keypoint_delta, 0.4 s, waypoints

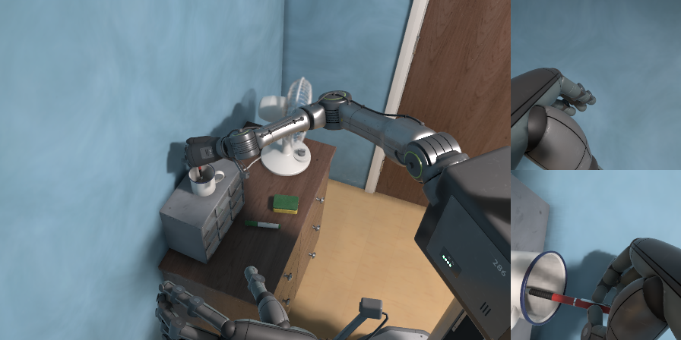R -211 1210 1078, -29 66 69, -93 -2 -37, 0, tips 22 42 128, 23 64 130, 8 53 77, -12 50 68, -26 49 62. L -66 621 315, -56 22 80, 79 44 43, 114, tips 18 13 147, 25 -124 148, 5 -124 149, -15 -125 145, -33 -123 122. Camera 1571, -1 77 64, 100 1 0

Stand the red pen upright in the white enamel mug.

R498519505499500500499500500t500502500i500499499m500500500r500500500l500500500 L500500500500500500500500500
